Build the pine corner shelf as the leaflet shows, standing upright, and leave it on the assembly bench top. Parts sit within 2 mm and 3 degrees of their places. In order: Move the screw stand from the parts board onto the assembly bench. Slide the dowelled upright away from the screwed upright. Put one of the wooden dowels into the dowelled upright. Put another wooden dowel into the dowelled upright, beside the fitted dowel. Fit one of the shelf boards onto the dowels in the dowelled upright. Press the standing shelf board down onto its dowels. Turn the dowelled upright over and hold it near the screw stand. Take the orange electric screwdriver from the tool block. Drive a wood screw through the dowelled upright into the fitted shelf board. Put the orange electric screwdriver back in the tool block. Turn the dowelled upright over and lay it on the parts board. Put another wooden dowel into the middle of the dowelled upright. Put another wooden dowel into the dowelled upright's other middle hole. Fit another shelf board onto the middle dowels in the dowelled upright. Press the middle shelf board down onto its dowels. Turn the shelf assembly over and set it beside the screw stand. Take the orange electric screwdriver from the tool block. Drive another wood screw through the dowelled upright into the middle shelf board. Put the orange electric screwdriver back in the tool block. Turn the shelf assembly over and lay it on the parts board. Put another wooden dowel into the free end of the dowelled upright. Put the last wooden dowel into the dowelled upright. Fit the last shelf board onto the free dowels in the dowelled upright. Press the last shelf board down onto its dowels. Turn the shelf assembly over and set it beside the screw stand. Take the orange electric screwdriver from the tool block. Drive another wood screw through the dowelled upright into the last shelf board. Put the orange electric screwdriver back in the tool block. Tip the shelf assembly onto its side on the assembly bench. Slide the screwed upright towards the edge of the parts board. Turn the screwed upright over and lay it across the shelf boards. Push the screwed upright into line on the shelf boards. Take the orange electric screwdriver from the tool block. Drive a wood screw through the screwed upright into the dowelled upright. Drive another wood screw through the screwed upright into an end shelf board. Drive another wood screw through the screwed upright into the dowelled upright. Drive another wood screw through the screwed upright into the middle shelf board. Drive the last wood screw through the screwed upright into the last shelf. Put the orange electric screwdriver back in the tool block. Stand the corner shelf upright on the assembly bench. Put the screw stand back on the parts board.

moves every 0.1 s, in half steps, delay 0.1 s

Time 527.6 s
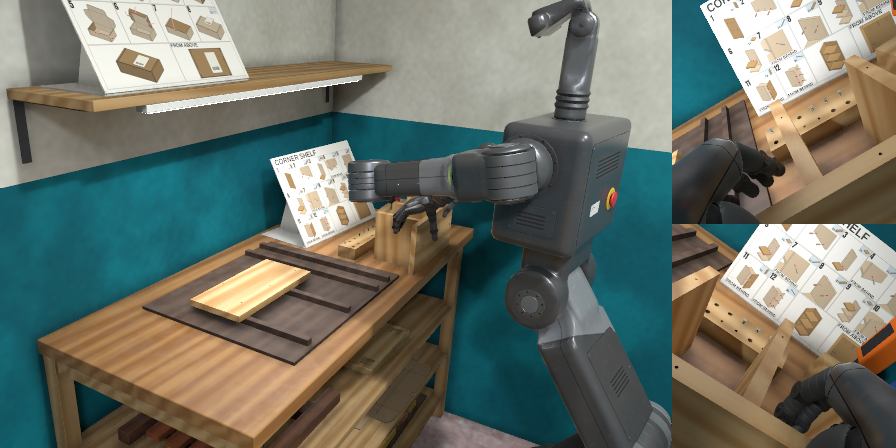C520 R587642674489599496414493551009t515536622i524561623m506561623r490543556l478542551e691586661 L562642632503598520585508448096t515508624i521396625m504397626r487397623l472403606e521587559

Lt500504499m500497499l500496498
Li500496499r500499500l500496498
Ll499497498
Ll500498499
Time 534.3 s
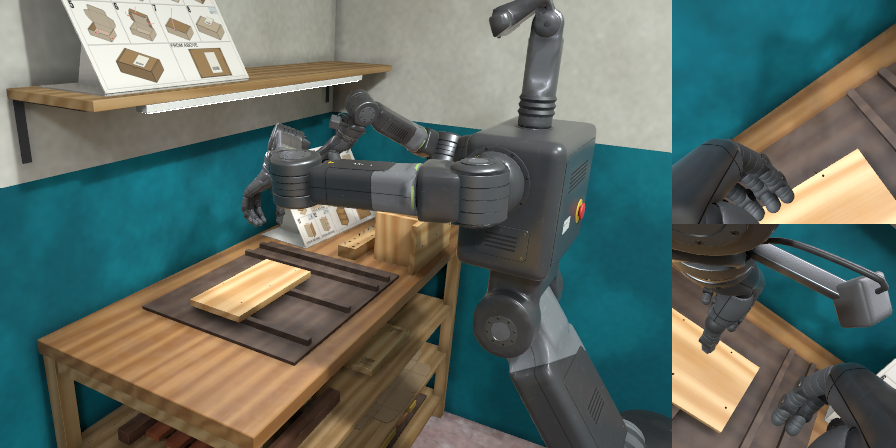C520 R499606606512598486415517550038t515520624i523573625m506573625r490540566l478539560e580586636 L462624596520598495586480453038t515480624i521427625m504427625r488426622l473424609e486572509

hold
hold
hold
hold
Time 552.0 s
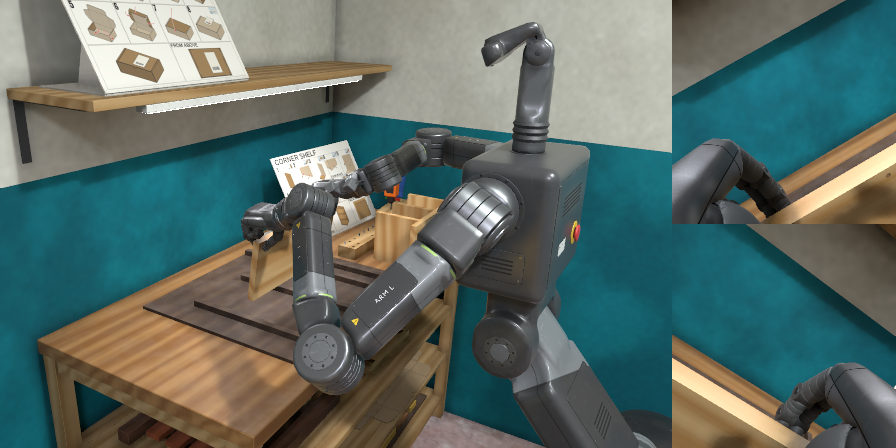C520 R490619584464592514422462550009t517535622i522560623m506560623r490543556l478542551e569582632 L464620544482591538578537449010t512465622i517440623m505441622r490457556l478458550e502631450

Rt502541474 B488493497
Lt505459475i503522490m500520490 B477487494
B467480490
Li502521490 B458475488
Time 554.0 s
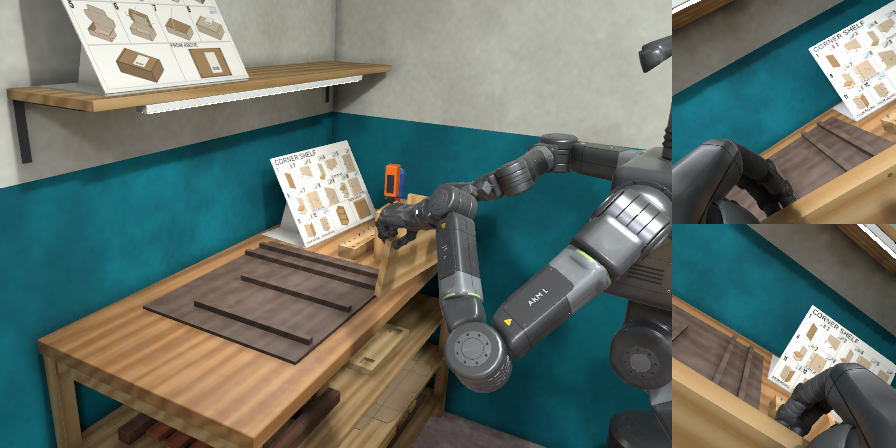C520 R567620589466592518428462559009t515535622i522560623m505560623r490543556l478542551e652582628 L536620552486591540571537440010t513465622i522440623m507441623r490457556l478458550e564631454

Li498518492m498521489
hold
hold
Rt500541475m500479488 L499496498m500519490
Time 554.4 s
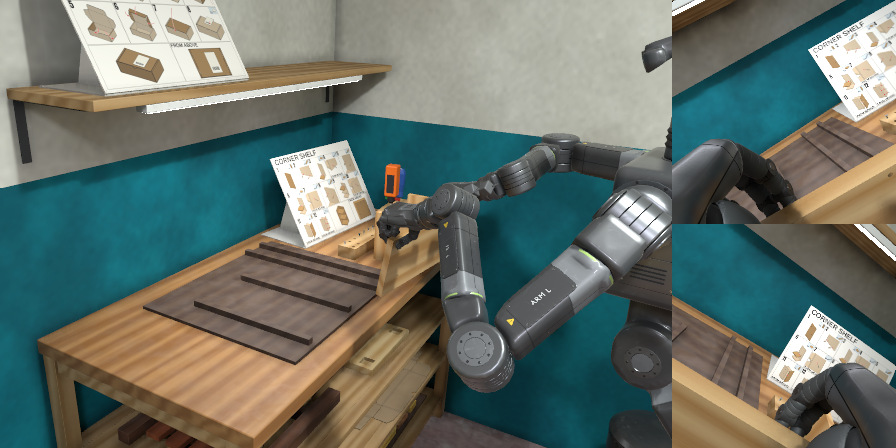C520 R568619589466592518429462559009t515535622i522560623m505560623r490543556l478542551e652582628 L537620552486591540571537440010t513465622i523440623m504441623r490457556l478458550e564631454

R504498499500500500500 L504498499
R504504499e499540498 L504504501500500500500
R502518499e501606496 L504520501m496522487e502528506
R500538500e500654487 L503536501e501548510
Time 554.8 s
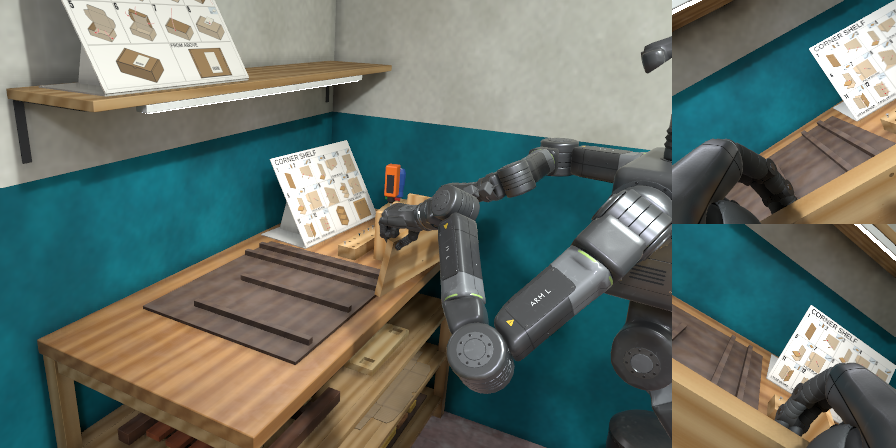C520 R568621589466592518429462559009t514535622i522560623m506560623r490543556l478542551e652585628 L537621552486591540571537441010t513465622i523440623m510441623r490457556l478458550e564632454

R500550500e498670475 L503548501e503558508
R503548501e497662467 L503550501t505459475m498521488e502558506
R504542501e495648461 L503544501e500556506
R506530498e489632455 L504530499e493550511
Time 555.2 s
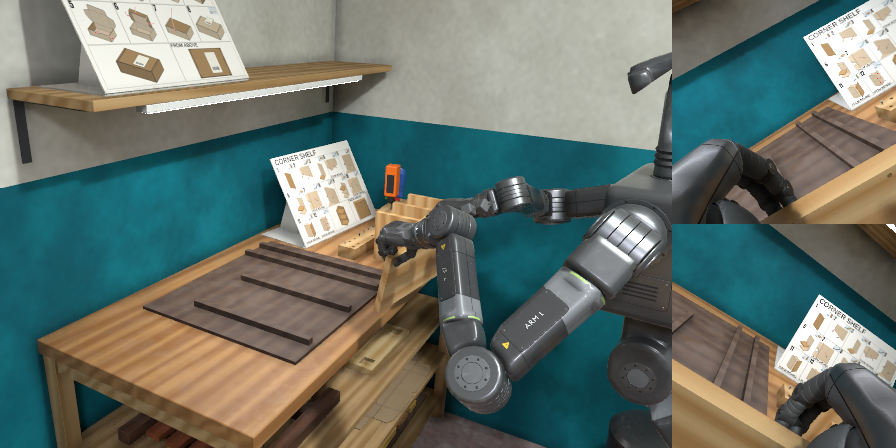C520 R568631589466592518429463559009t514535622i522560623m506560623r490543556l478542551e651618623 L537632552486591539571537440010t512465622i523440623m505441623r490457556l478458550e565643456

R504512499e487608450 L504510499m500520489e491532511
Re495566460 Le494514508
hold
hold
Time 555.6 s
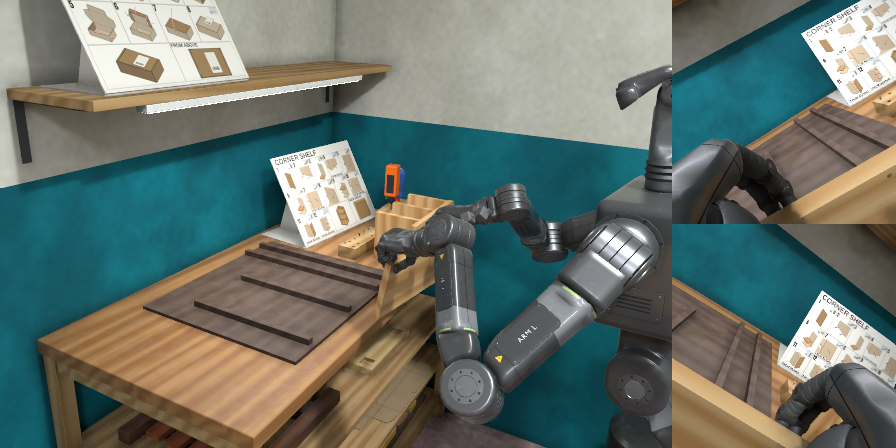C520 R568634589466592518429462559009t514535622i522560623m506560623r490543556l478542551e649641613 L537634552486591540571537440010t512465622i523440623m505441623r490457556l478458550e564651458

hold
R504498505 L503498503
R507488521501498502500 L506488519501500502500
R510478543501498504500 L512478540501500504500
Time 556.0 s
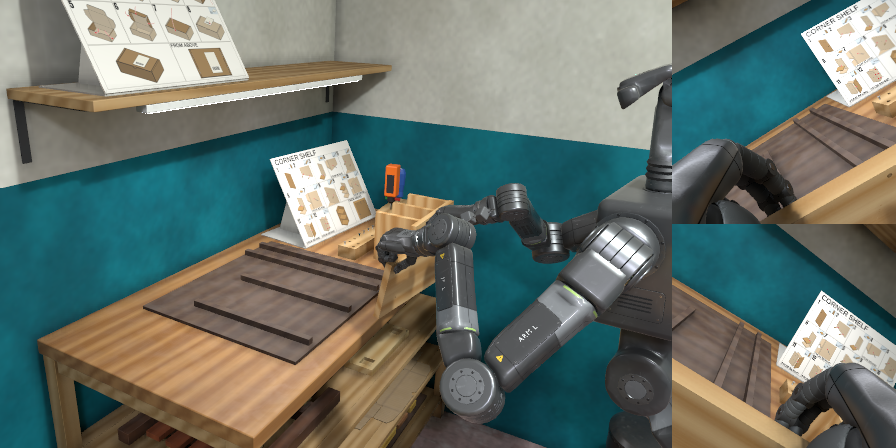C520 R568634589466592518429462559009t514535622i522560623m506560623r490543556l478542551e650641613 L537634553486591540571537440010t512465622i523440623m505441623r490457556l478458550e564651458

R514470565504496505500 L517470562502498506500
R515464580504496505500 L521466573502496506500
R516460583504494505500 L523462579504496505500
R516460583504494505500 L522460577504496507500
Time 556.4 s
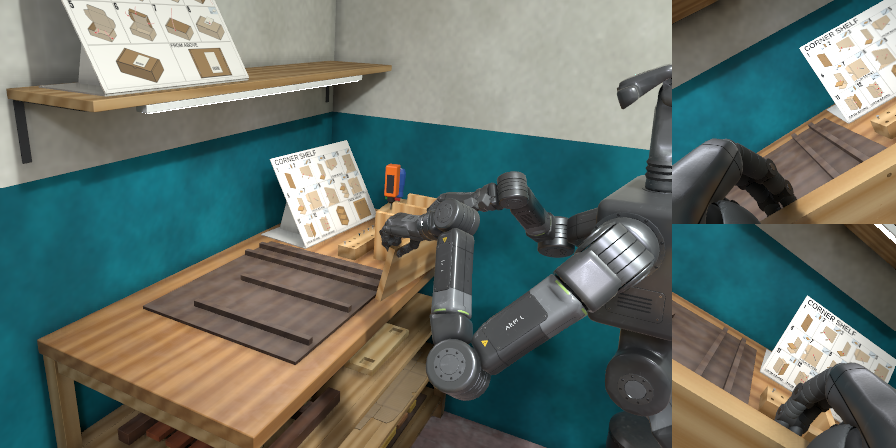C520 R570628604463591519429459557009t514535622i522560623m506560623r490543556l478542551e656639620 L540628566482590541571540443010t512465622i523440623m505441623r490457556l478458550e561650473

R516462583504494507500e552478541 L522460577504498507500
R516462583504496507500e553476539 L523462579504498507500
R516460583504496505500 L521462580504496505500
R515460581504496505500 L520462578504496505500t507459475i498519491m500520488
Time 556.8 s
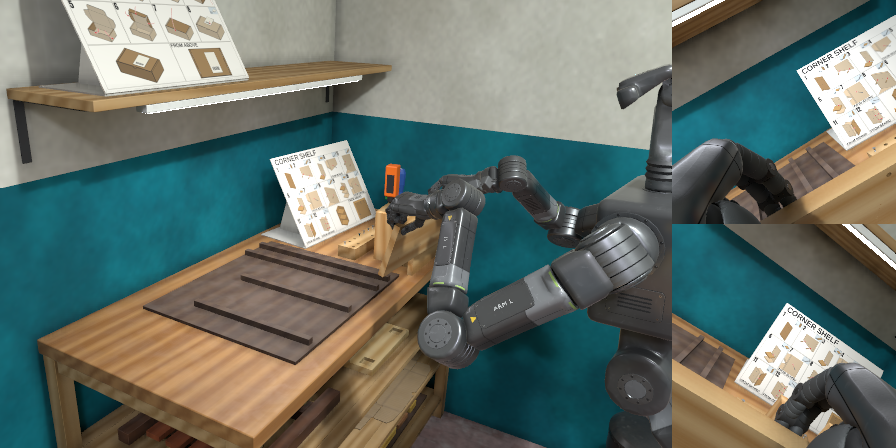C520 R573621621459589520429455553009t514535622i522560623m506560623r490543556l478542551e667635628 L544621583477588543571545446010t512465622i523440623m505441623r490457556l478458550e560647493

R516460583504494507500 L523462579504498505500e506466578
R516460583504494507500 L523462579504498507500e490446565
R515460581504496507500 L521462580504496507500i496518492m502519490e480430551
R513462580506496506500 L520462576504496507500e491436554
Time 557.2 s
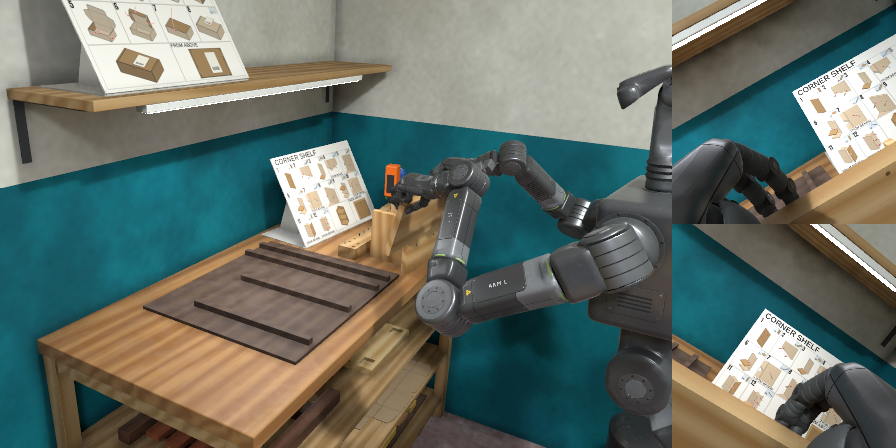C520 R576613639455587521428451550010t514535622i522560623m506560623r490543556l478542551e676630634 L548613600473586544571548449010t513465622i526439624m502441623r490457556l478458550e560638509

R511460583506494506500 L520462578504498507500e511450564
R512460585504494507500t501539476i498479489 L523462579506498506500t506462477i495521490m502522487e525460567
R512458585505496509500 L521460580507498508500
R513462580508496510500i499477489 L522464577507496508500
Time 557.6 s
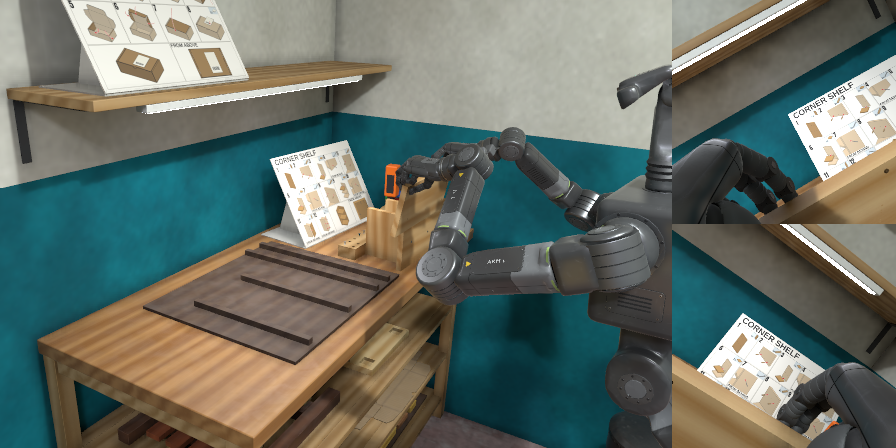C520 R578606657451585521429447546010t513536621i519561624m506561624r490543556l478542551e682625637 L552606617469583545571552453010t513463621i524437624m504439625r490457556l478458550e561627522

R520472576512496515500t503538477i502475487m499477486 L524474570512496515500i496523489e521458543
R523488566516496522500i500477489 L526488559516496522500e506458523
R524506540519496530500i497481491m499478487 L525504536518498528500e496478506
R523520518519498531500 L522522514519500531500e496510493
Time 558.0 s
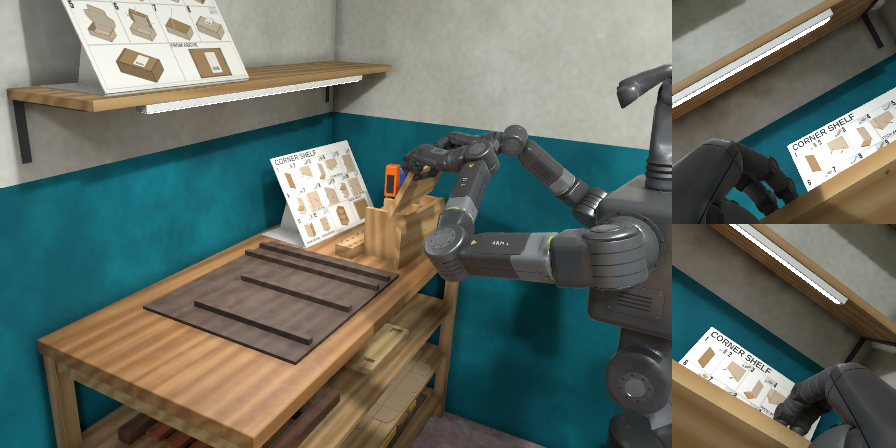C520 R581601673440576527435435540009t512536621i525560623m505560623r490543556l478542551e688623638 L557601633457575550565564459010t514464621i525439624m504440624r490457556l478458550e566618532

R520532497521498531500t504539476i494483492 L520534495521500531500e496534482
R520534489522500533500 L516538486522500533500
R518538485522500533500t505539477i495481491 L515540482520500533500
R517538488520500533500i497479490 L516540484519500531500
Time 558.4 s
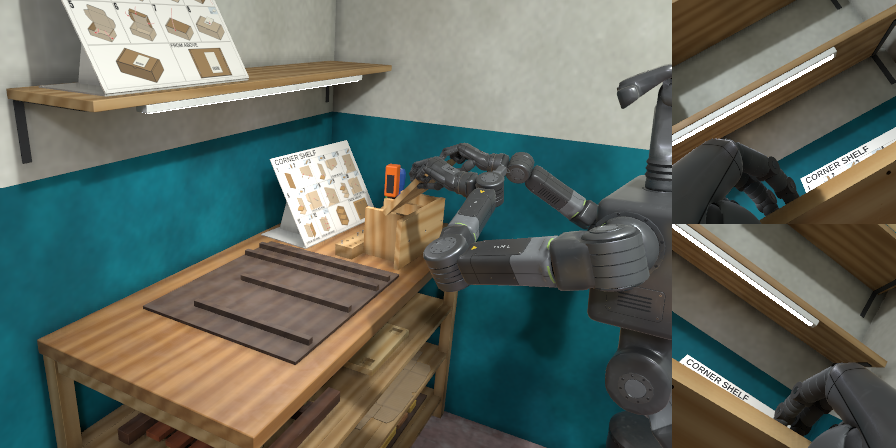C520 R585608674425556536452417529009t511536621i523561623m505560624r490543556l478542551e698636632 L561608633442555560548583470010t514464621i526439624m504440624r490457556l478458550e565622529

R515538488519500531500 L514540485519500531500
R516538490519500531500 L512540485519500531500
R514538491520500533500 L510540486520500533500
R512536492519500531500 L510538486519500531500
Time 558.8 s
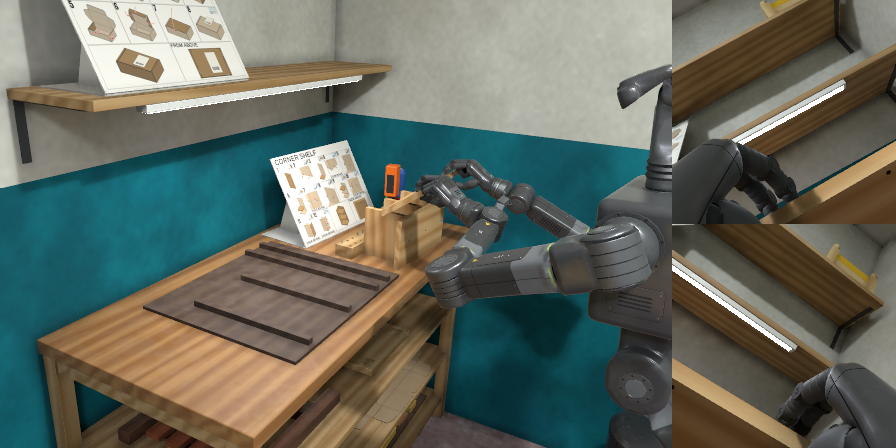C520 R588615672415532542473405517009t511536621i522561623m504560623r490543556l478542551e701652620 L564615632432532566527595482010t514464621i526439624m504440624r490457556l478458550e566630525

R510536492519500531500 L508538487519500531500
R508532493519500530500 L506534487519500530500
R506528494515500525500t507539477i498478489 L504528488515500525500
R504518494513500519500 L505520490513500519500
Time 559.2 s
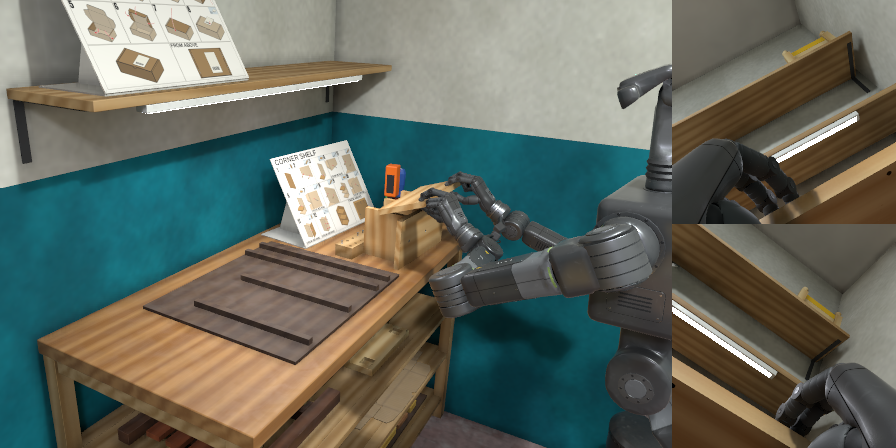C520 R590622671411507544494400504009t511536621i522561623m504560623r490543556l478542551e699661610 L566622630428508569506600495010t514464621i526439624m504440624r490457556l478458550e568635524

R502510495508500512500i496479490 L503512490
Ri491484493
Rt506540476i492482492 L499496496
Ri498479489 Lt507461477i494522489m501521487
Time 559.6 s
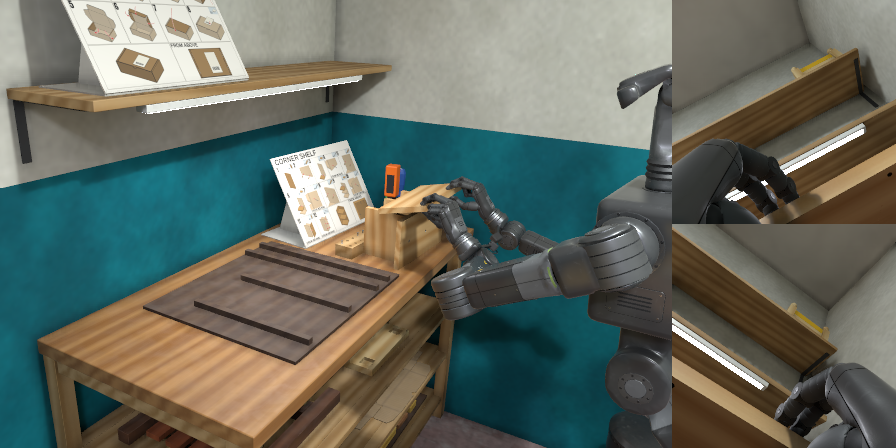C520 R591624670410499545501400499010t511536621i522561623m505560623r490543556l478542551e696663607 L567624630428500569500600499010t514464621i526439624m504440624r490457556l478458550e570637524

R499496498 L498498494
R499506496498498501500 L499506492498500501500
R497518492i493482492 L501516489496498501500
R499526492497498499500 L503522490
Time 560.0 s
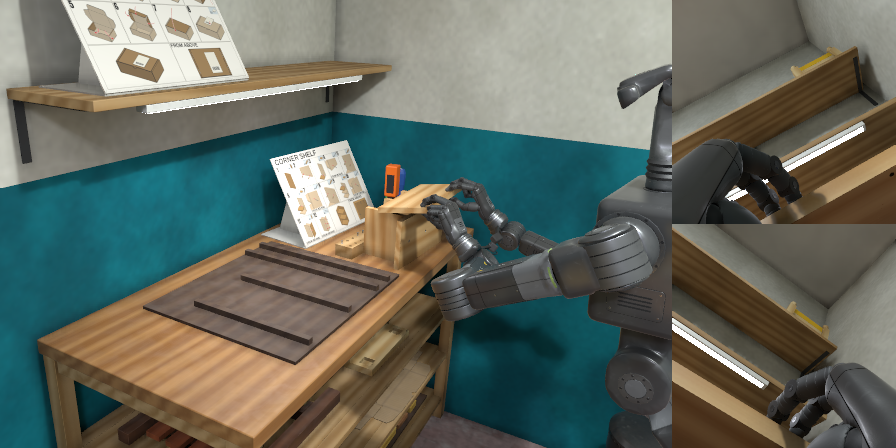C520 R591626670410500544501400501009t513535622i529559623m505559623r490543556l478542551e696663607 L567626629427501569500600498010t515465622i528440623m505441623r490457556l478458550e569637524

R502526493t507541475i492482491 L504526492497500499500
R504524494499500496500 L504526494499500496500
R504526494i494480490 L504526494499500496500
R505524496498500494500 L504524494497500497500t506459475m499519489
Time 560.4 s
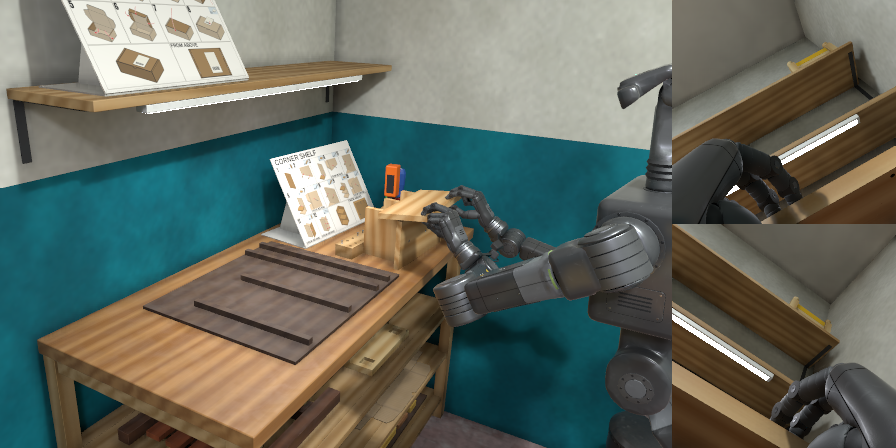C520 R591632669410502544499400502009t512535622i525559623m505559623r490543556l478542551e697664606 L567632628427503568502600497010t515466622i528441623m505442622r490457556l478458550e571640523

R503522497 L502522495497500497500
R501512497t509542475i500480491m500481490 L501512496t507457474m499518491
R501506497499500498500
R499502498
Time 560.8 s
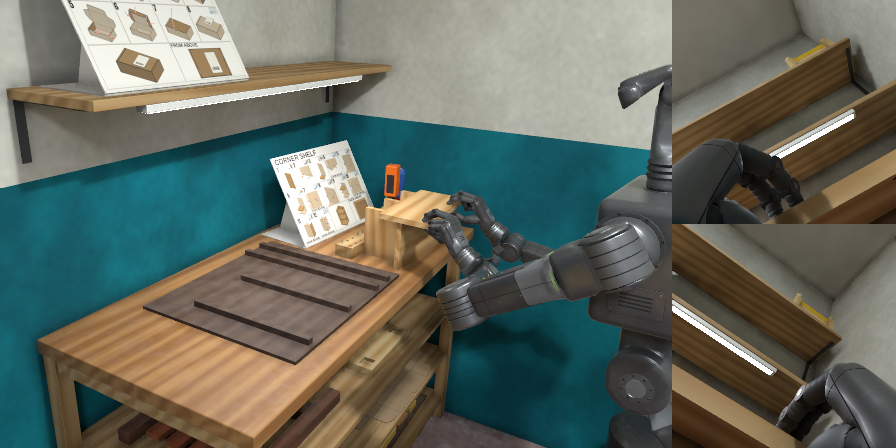C520 R592635669410503544498400503009t512534622i519558622m506558622r490543556l478542551e698664605 L568635628427505568503600496010t515467623i528442622m506442622r490457556l478458550e573642523

hold
R499496498500500500500
Rt508543473i500482491m498482491
hold
L499500496t508457473i492520490m500517491
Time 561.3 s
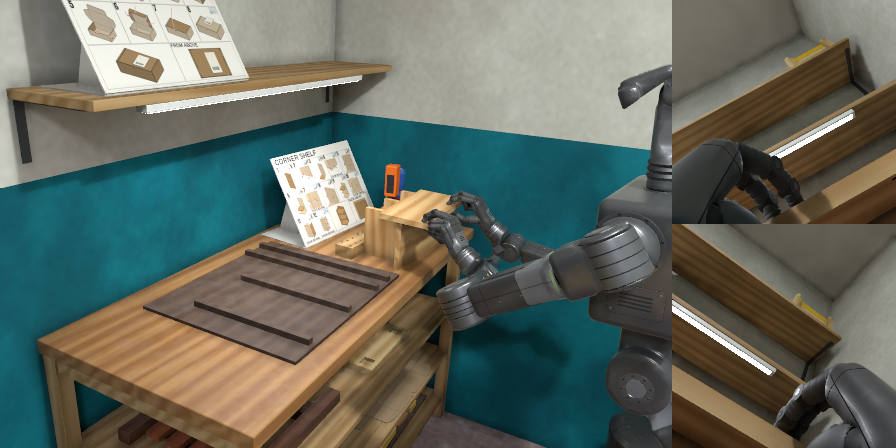C520 R592635669410503544498400503009t513534622i521558622m507558622r490543556l478542551e698664605 L568635628427505568503600496009t514467623i528442622m505442622r490457556l478458550e573642523

R499496498500500500500i496483492
hold
hold
hold
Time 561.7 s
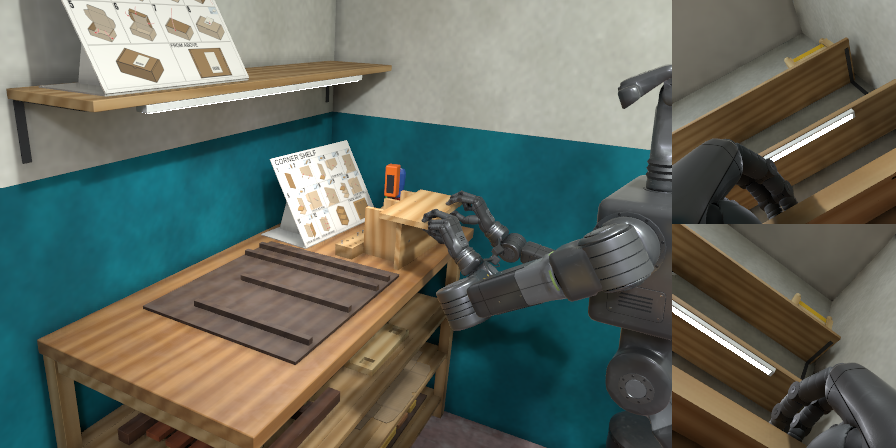C520 R592635669410503544498400503009t513534622i525558622m505558622r490543556l478542551e698664605 L568635628427505568503600496010t515466623i522442622m506442622r490457556l478458550e573642523

Rt508543474m500483491 Lt507458474i498519491m499517492
R501500496t503522491i498492497m500491497 L499500496499500498500t503478491i499509496m499508496
R501502496499500496500t499500500i500499500m499500500 Lt501500500i501500500m501500500
Rt499499500i500501500m497501500 Lt501501500i501499500m504499500
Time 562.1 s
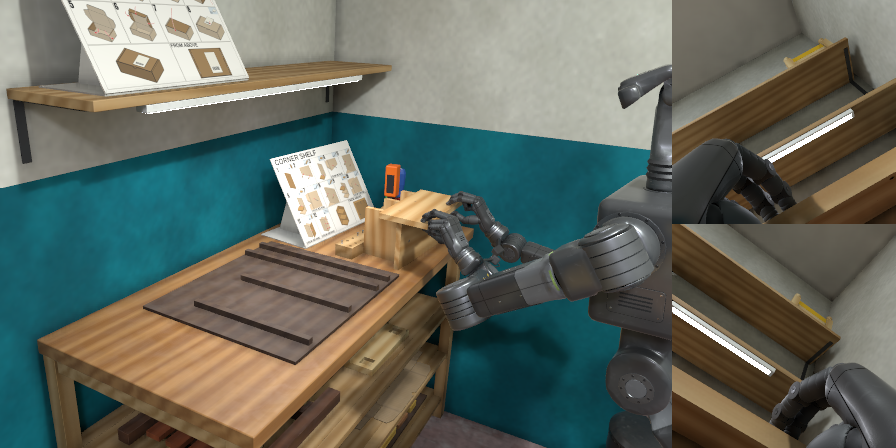C520 R592636669410503544498400503010t514533623i524558622m507559622r490543556l478542551e698664605 L568636628427505568503600495010t514467623i521441622m503442622r490457556l478458550e572642523

R499502496t500499500i500502500m499501500 Lt500501500i500498500m501499500
Rt500499499i500502500m499502500 Lt500500499i500498500m501498500
Rt500498499i500503500m499503500 Lt500502499i500497500m501497500
Rt501489500i500512501m500512501r500499502l500500502 L503496497t500511500i501488502m501489501r500501502l500501501
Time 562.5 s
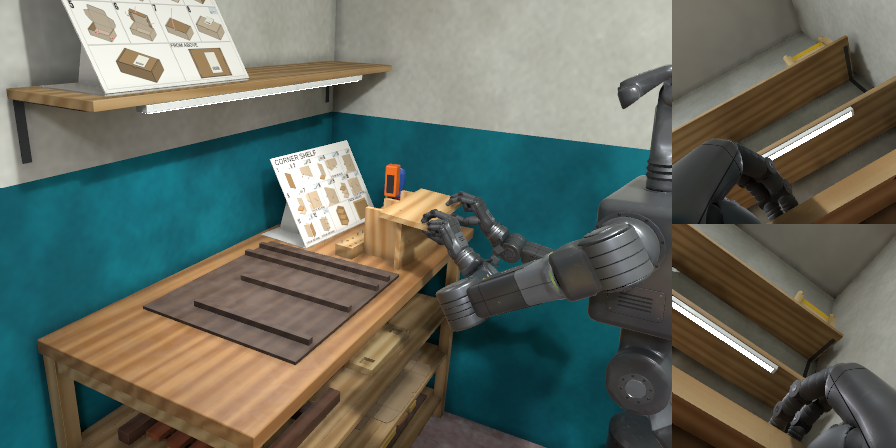C520 R592636669410504544497400503015t513531623i525561623m505561623r490543556l478542551e699664605 L568636628427506568504600495016t515470623i522439622m506440622r490457556l478458550e572642522

Rt501490502i500516502m501515502r500498506l500499504 Lt500512501i501487503m500489502r500502506l501502505
Ri499511502m502510502r500498504l501498506 Lt500508501m500491502r500501505l501502504
Rt501497501i499503501m501502501r500499507 Lt500502501i501497501m500496502r500501503l501501506
R501496497i499498501r500499505l500500503 Lm500498501r501502504
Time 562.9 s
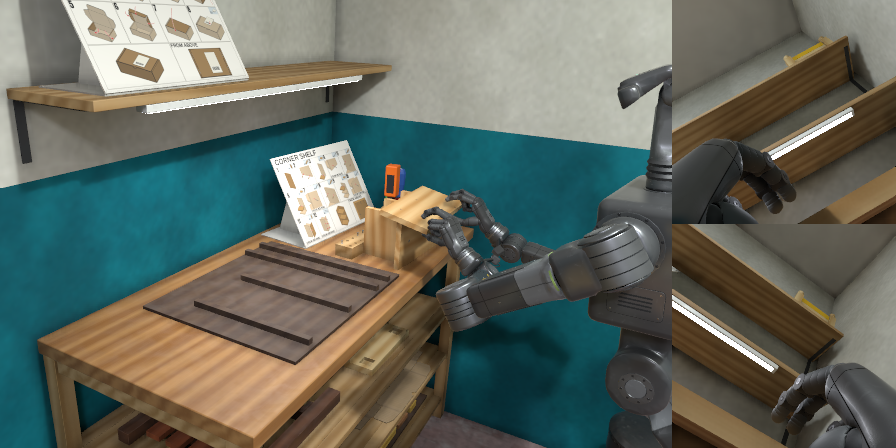C520 R592636669410505544497400503039t514521624i524575625m506575625r490541560l478540556e699665605 L568636628427506568504600495039t515481624i523427625m507428624r490459561l478460555e572642522

Rt501500500r500499505l500500502 Ll500501504
Rr500500502 Lr500501503l500500502
R501496497r500500501 Lt500499500
Rl500499501 Lr500499501l501500501
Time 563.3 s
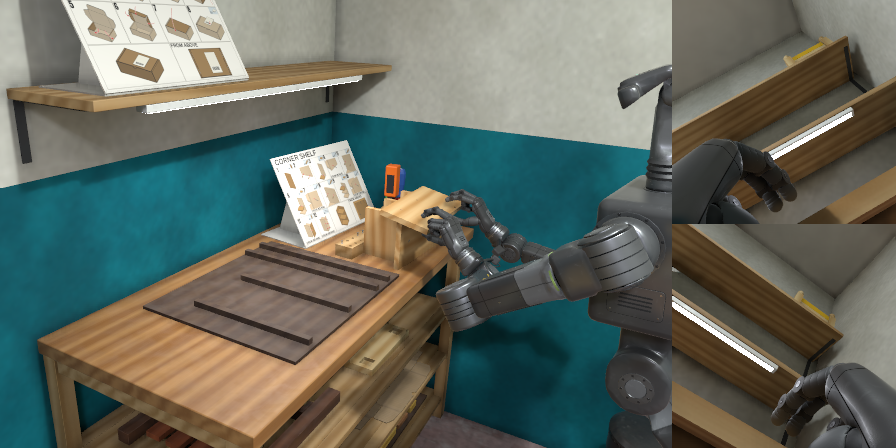C520 R592636669410504544497400503038t515520624i524573626m506573625r490540566l478540558e699664605 L568636628427506568504600495039t515481624i524427625m507427625r490461564l478461559e572642522

R503496497 L502498495r500499501
R510496492 L508498493r500499501
R521496487l501500501 L517496488
R531500485 L526498483499500498500r500500501
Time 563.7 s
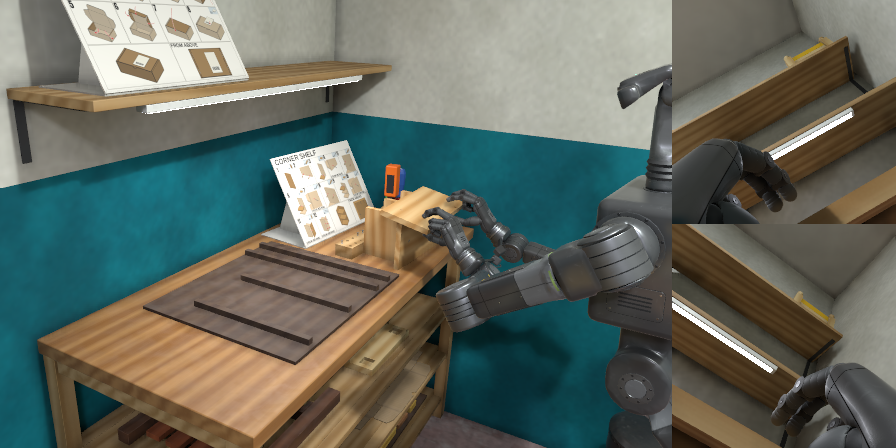C520 R593636668410505544497400503037t515520624i524573626m506573625r490540566l478539559e700665605 L569636627427506568504600495039t515481624i524427625m507427625r490460565l479461560e573643522

R540502486499500498500 L533500480
R542508498497500492500 L534508488497500492500
R538514512493502486500 L530518502492500484500
R525524519492504484500 L520528508492500482500
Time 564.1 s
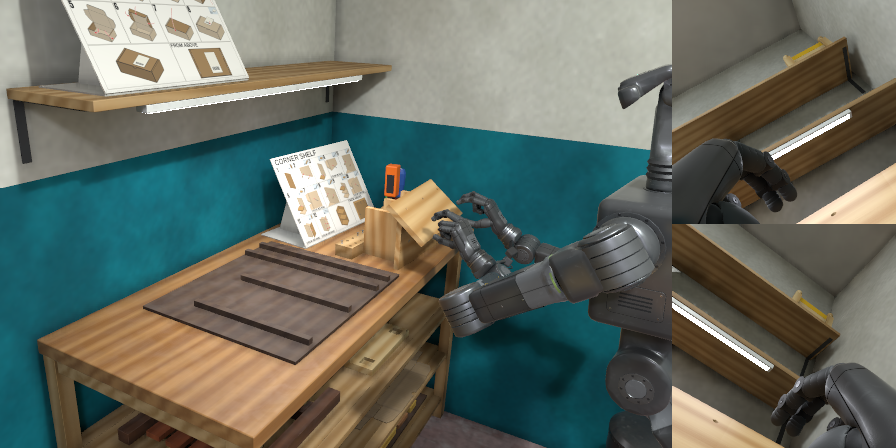C520 R601638667410509544493400505037t515520624i524573626m506573625r490540566l479539560e708665602 L576637625427510568508599494038t515480624i524427625m507427625r490460566l479461560e574645521

R512530515494502487500 L509532508496500489500
R503524509497502492500 L499526503
R501510502 L498510501499500498500
L499500498
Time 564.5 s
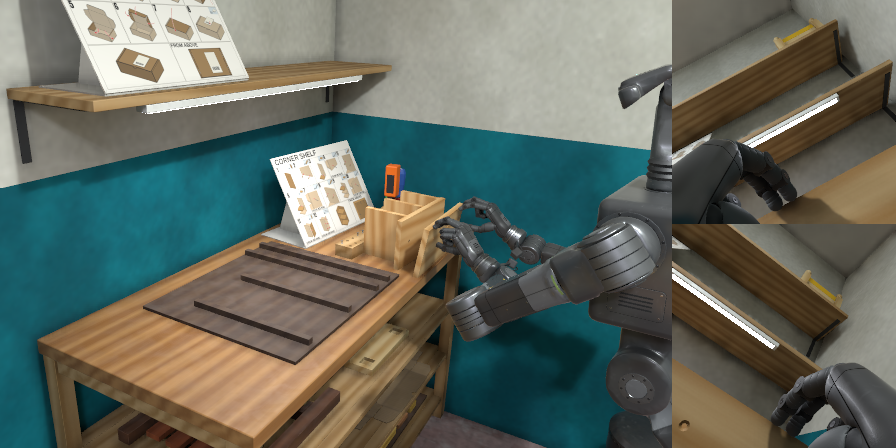C520 R604644671412517545485402509037t515520624i524573626m506573625r490540566l479539560e712663604 L577643626428517567515598491039t515480624i524427625m507425625r490460566l479461560e578648522

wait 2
Lm499503500
hold
R499496496 L499498496
Lm500504499
hold
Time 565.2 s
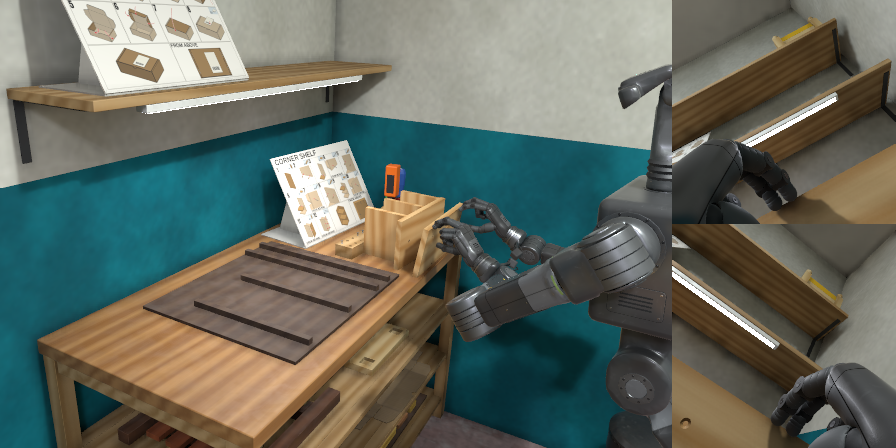C520 R604644671412517545485402509037t515520624i524573626m506573625r490540566l479539560e712663603 L577644626428518567515598490039t515480624i524427625m506425626r490460566l479461560e578648522

Lm500504499
Lm500504499
R501496496
R511486488499500496500 Lm500504499
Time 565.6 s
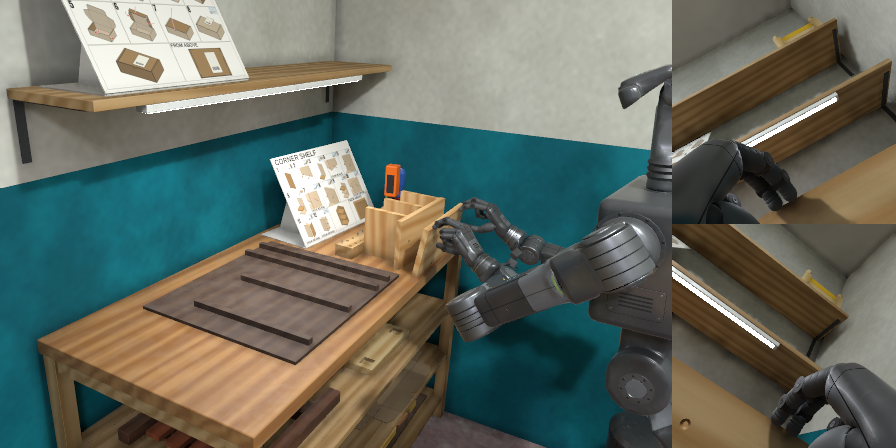C520 R604644670412517545485402509037t515520624i524573626m506573625r490540566l479539560e712663603 L577643626428518567515598490039t515480624i524427625m506426626r490460566l479461560e578648522

R515476482495500491500
R506466481490500482500
R490464482485498474500 L499500498m500505498
R482460485481498469500 Lm500504499
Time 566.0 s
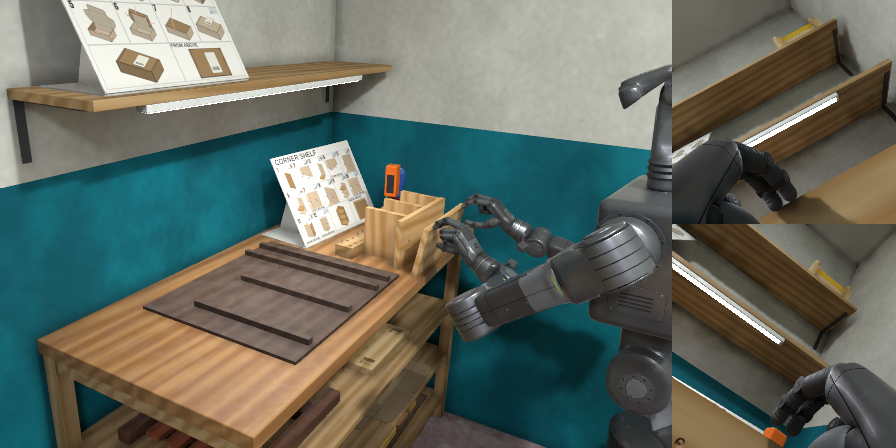C520 R605639667414528544476404514037t515520624i524573626m506573625r490540566l479539560e717662603 L577643626428518567515598490039t515480624i524427625m506426625r490460566l479461560e578648522

R480462486481500469500
R480464484481500469500
R480468486480500467500
R480472492480500467500 Lm499505499
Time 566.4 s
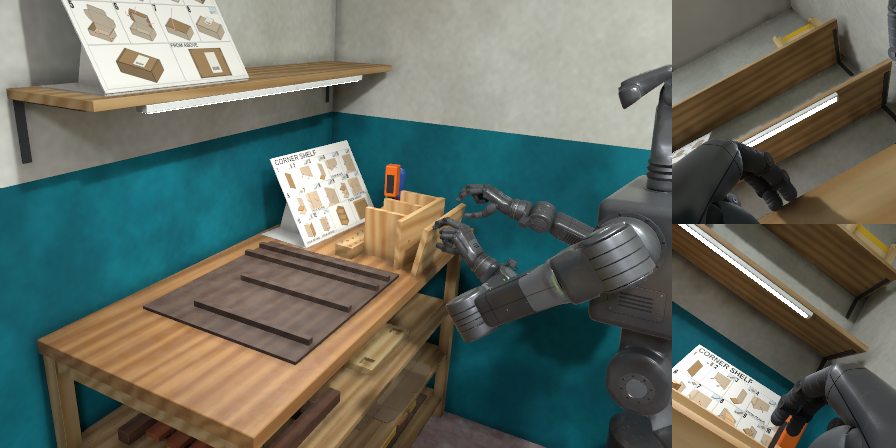C520 R602633664423552537455415527037t515520624i524573626m506573625r490540566l479539560e718655612 L577644626428518567515598490039t515480624i524427625m507426625r490460566l479461560e578648522

R482482498480500467500
R484490501480500467500
R483494506481500469500
R484496508483498468500
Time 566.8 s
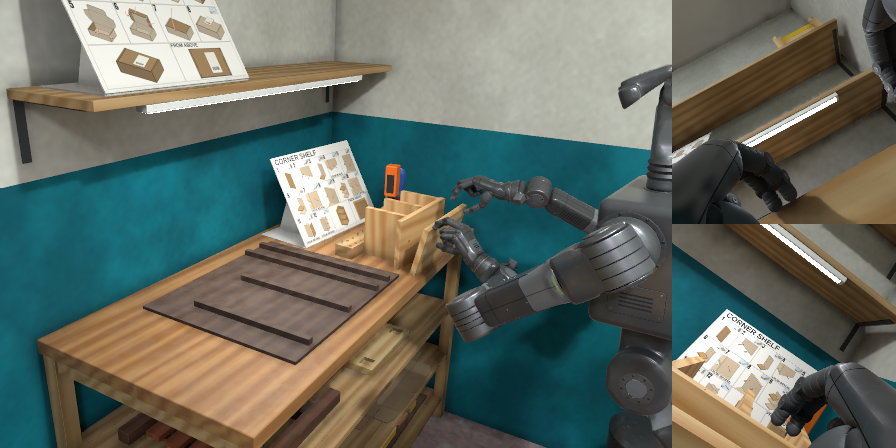C520 R598631664439574528437433538037t515520624i524573626m506573625r490540566l479539560e715643624 L577644626428518567515598490038t515480624i524427625m506427625r490460566l479461560e578648522

R484498508482498466500 Lm500504499
R484502510480500467500
R482512508481500470500
R483532506488500477500
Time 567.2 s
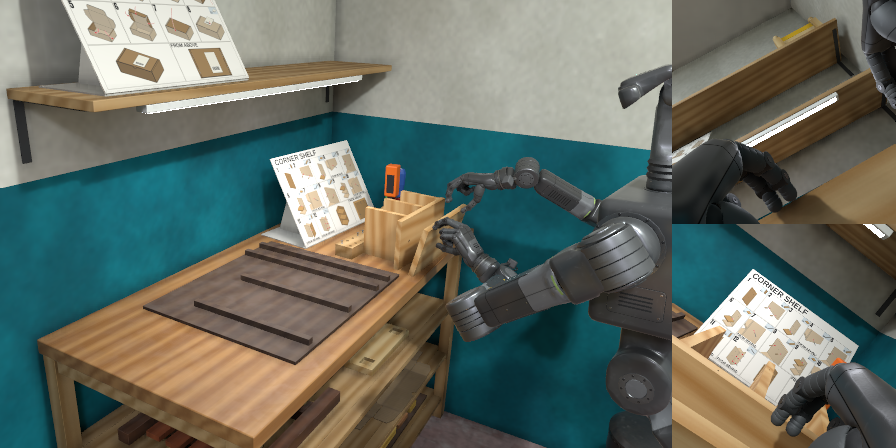C520 R596632666458589516423455546037t515520624i524573626m506573625r490540566l479539560e706634633 L577644626428518567515598490038t515480624i524427625m506427625r490460566l479461560e578648522

R484548503493500486500
R491550503496500493500 Lm501504499
R494540502
R498522501
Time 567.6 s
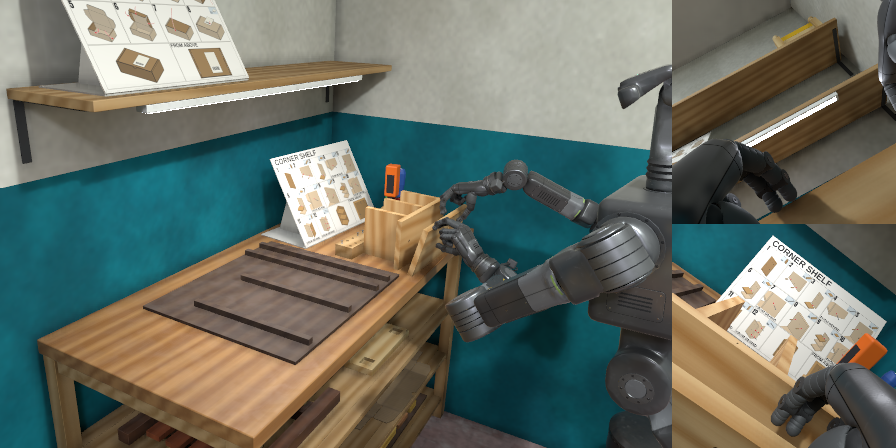C520 R593642667467594511419466548037t515520624i524573626m506573625r490540566l479539560e700634633 L577644626428518567515598490038t515480624i524427625m506427625r490460566l479461560e578648522

Lm500503500
hold
Lm499502500
Rt500503501i500496500m501498501 Lm499501500
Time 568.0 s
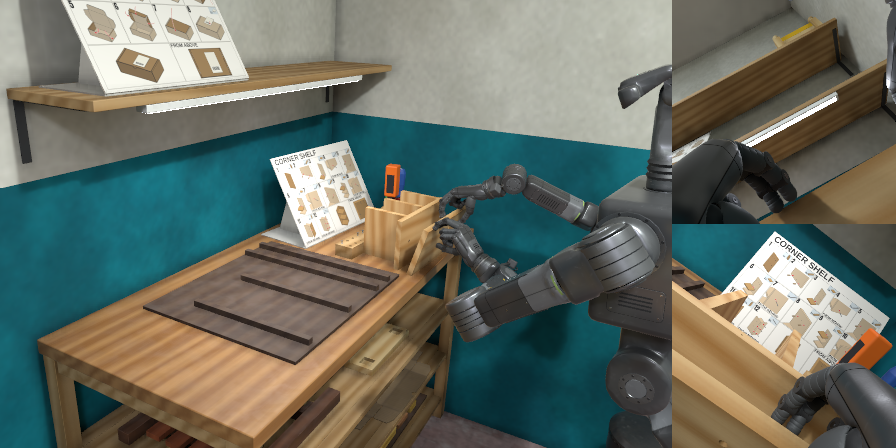C520 R593644667467594511419465548037t515520624i524573626m506573625r490540566l479539560e700635633 L577644626428518567515598490038t515480624i524427625m507428625r490460566l479461560e578648522

Rt500504501i500494500m501496501
Rt500505500i500494500m500496500
Rt500506500i500494500m500494500
Rt500502500i500494500m500494500 Lm500500499
